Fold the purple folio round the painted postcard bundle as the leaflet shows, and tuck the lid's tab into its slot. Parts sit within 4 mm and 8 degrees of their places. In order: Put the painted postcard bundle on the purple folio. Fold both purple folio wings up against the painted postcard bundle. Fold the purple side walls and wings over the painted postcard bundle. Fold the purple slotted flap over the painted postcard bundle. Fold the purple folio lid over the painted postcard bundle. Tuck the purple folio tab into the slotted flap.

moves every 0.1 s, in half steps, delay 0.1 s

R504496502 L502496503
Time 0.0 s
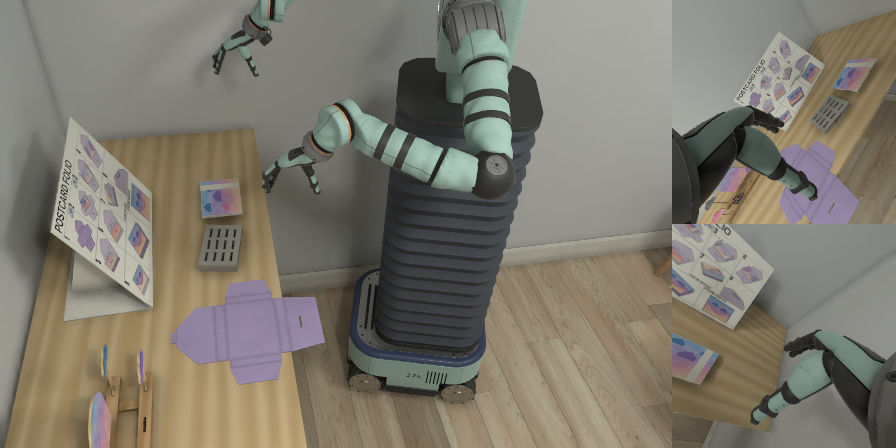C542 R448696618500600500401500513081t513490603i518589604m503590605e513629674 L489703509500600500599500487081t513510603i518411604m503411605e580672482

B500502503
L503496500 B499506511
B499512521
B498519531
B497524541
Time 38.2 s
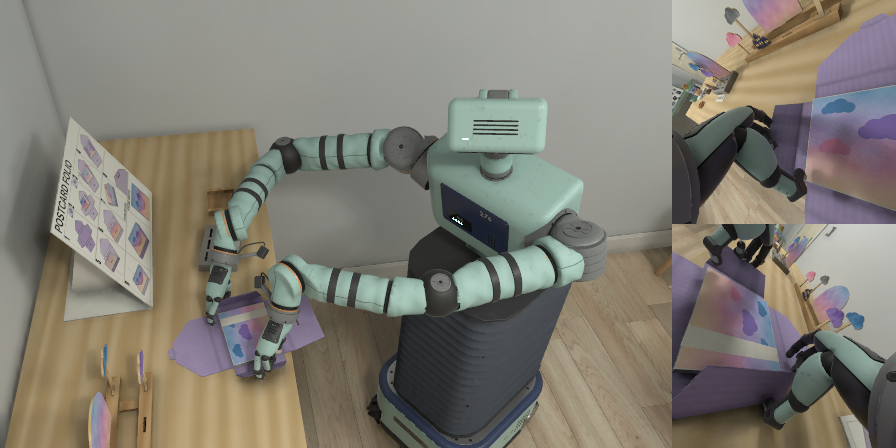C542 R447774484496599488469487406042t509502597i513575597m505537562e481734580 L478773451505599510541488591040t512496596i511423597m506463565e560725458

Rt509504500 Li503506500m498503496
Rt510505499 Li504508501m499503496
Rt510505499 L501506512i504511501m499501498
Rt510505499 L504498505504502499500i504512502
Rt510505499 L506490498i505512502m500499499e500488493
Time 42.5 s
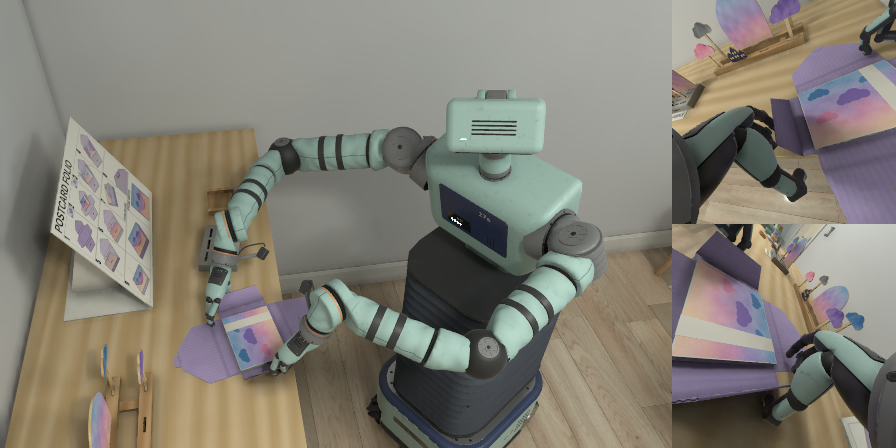C542 R447774483496599487468487406039t512504597i513575597m505537562e481734580 L489770450500594533573478564039t513496596i513425598m505463563e578734429

L499500506
hold
hold
R504502499498492501500 L501502504
R506500498498486501500 L498506507
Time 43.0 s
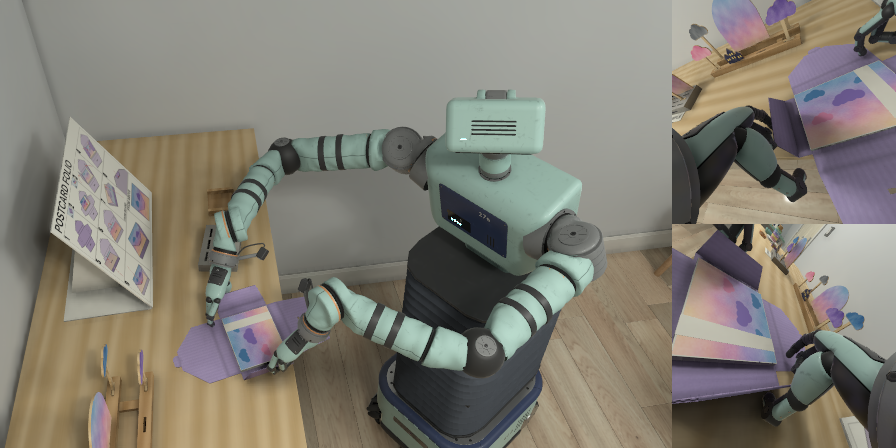C542 R447775483496599487468487406039t512504596i513575597m505537562e481734580 L488770451500594533574478564039t513496596i513425597m505463563e577734430

R505500496t501497501 L494508509496498498500i500500501
L494510509494492495500
R503502498t502498501 L495512511490486493500m500500502
R503502498t502499501 L494514512487480489500m500500503
R502504496t503500501 L491516511483476487500m500500503
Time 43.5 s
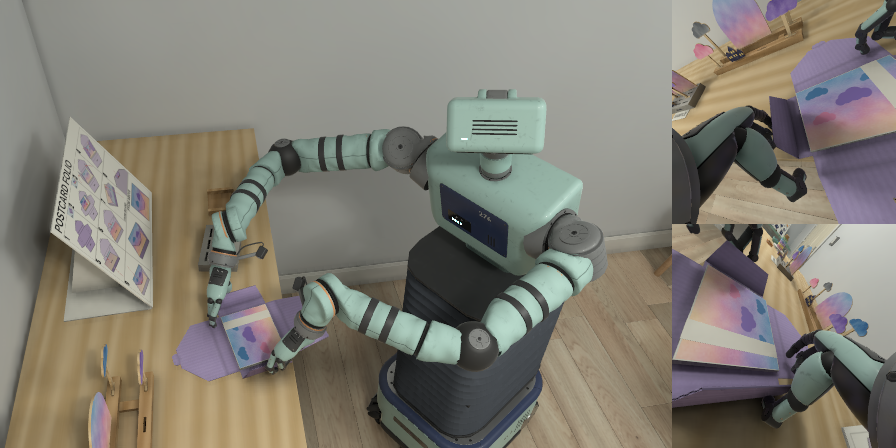C542 R448774483496599487474486404041t511502596i513575597m505537562e481734579 L487771452501596528569479569039t512496596i512425598m505464559e574732433

L490506510482474489500m500500502
R505504496t503501500 L493504508481476491500
L494504505482478493500
Rt504502500 L497502502489486495500
Li500499500
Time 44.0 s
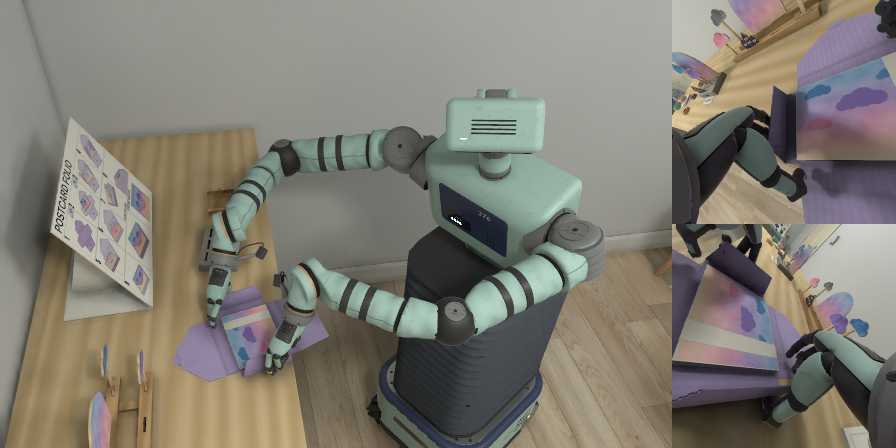C542 R448774482496599487474487404041t511502596i513575597m505537562e481734579 L484775454506599513549486586038t513496596i512426597m505464563e565729446

Lm500499500
Rt504501500
Rt504501500
hold
Li500498500
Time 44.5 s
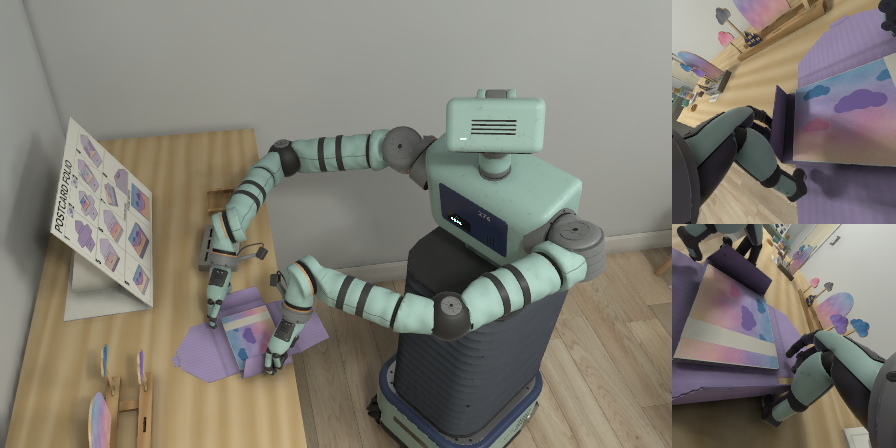C542 R448774482496599487474487404040t512503596i513575597m505537562e481735579 L484775454506599512548487587039t512496596i512426597m505463563e565729447

Lm500500499
Li501498500
R505502496 Lm500501499
R505502494 L501500504i501498500
R504502492 L499500508
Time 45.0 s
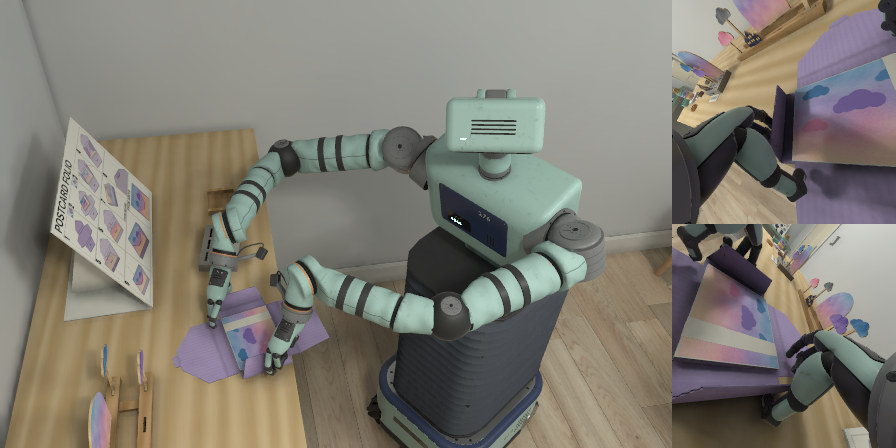C542 R448775482496599487474486404040t513504596i513575597m505537562e481735578 L484775455506599512548487587039t512496596i513426597m505463562e565729447

R504502492t504500501 L498498511i500498501
hold
Li501501501
R505502496 Li502502501
hold
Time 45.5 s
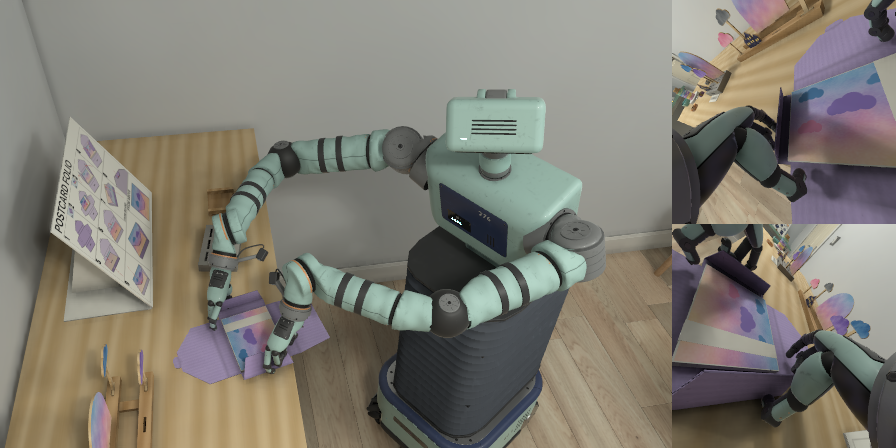C542 R448774481496599487474487404041t512503597i513575597m505537562e481735578 L484775456506599512548487587040t513496596i511423597m505464562e564729448

L501498504i502503501
R503498498 L501494504m500500501
R503494498t505502500 L502490503i503504500
R505490496 L502488503i503505500
R506486495 L502486506
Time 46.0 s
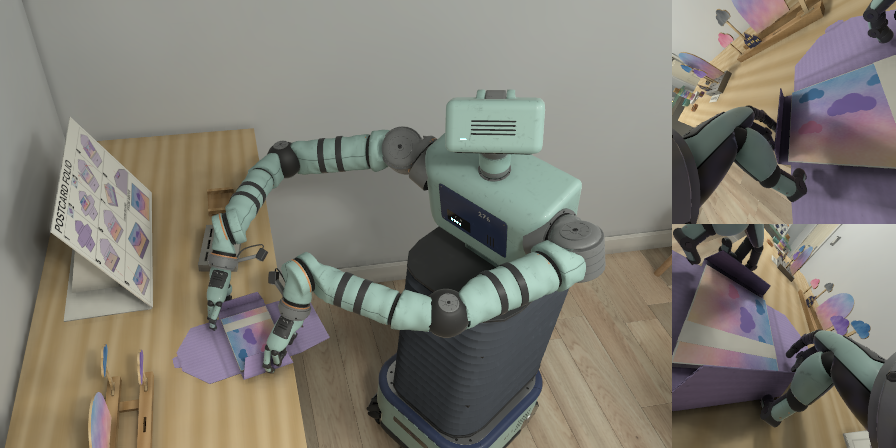C542 R448774481496599487474487404041t513503597i513575597m505537562e481734578 L483774456507599512547487587040t513496596i512423597m505464563e564728448

Rt504502499e498494494
Li502505500
R504494499500500500500t504502499
Li502505500
hold
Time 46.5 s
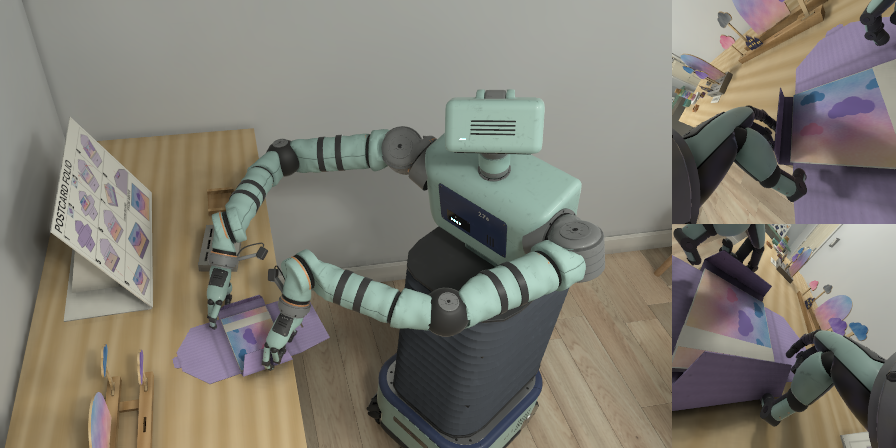C542 R448773480496599487475486404040t514503596i513575597m505537562e480733578 L483773456507599512547487587039t512496596i513424597m505464563e564727448

Li502505500
Rt503502499
hold
Rt502502500
hold
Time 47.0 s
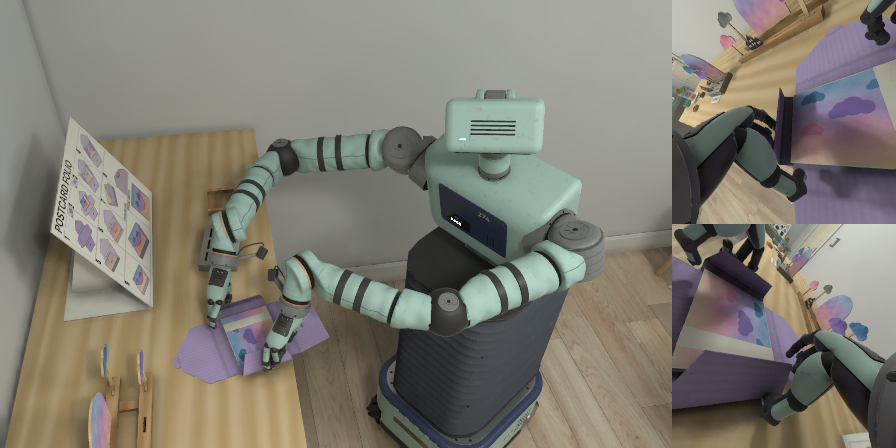C542 R448773481496599487475486404039t514504596i513575597m505537562e480733578 L483773456506599512547487587039t512496596i513425597m505464563e564727448

R505496496 Li501505501
R507494492500498500500 L504494505502500499500
R507490490 L502490506502498499500
R507488490 L499490508
R509488489 L500490510
